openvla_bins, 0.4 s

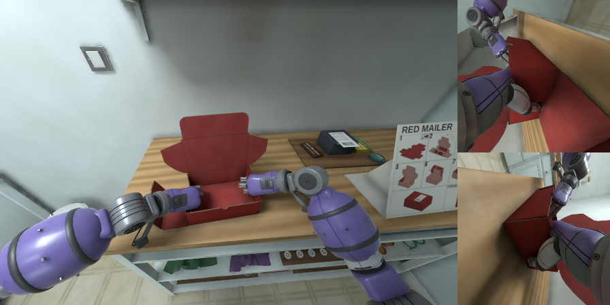R 83 124 562, -15 16 98, -98 10 -16, 10, tips 13 37 123, 21 60 124, 4 64 124, -12 60 121. L -129 154 539, -8 8 99, -99 9 -9, 0, tips 15 -39 124, 21 -53 125, 4 -53 125, -12 -51 121. Base. Head -4 40. Camera 488, 0 -77 -64

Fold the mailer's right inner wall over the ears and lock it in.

128 126 126 128 131 127 1 129 136 125 128 124 127 128 125 128 128 126 128 128 128 128 128 128 128 0 128 128 128 128 128 128 128 128 128 128 128 128 128 128 128 128 128
